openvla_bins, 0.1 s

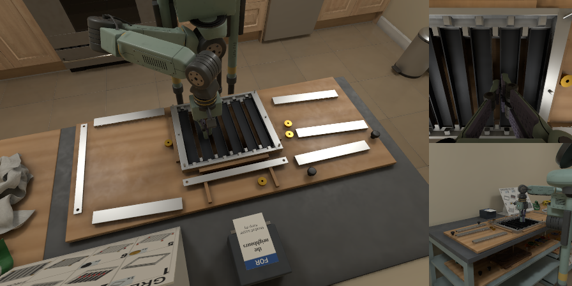R -24 -41 783, 1 55 84, -97 20 -12, 1. Base. Camera 1556, -1 -55 -84

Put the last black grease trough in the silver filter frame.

128 128 128 128 128 128 24 128 128 128
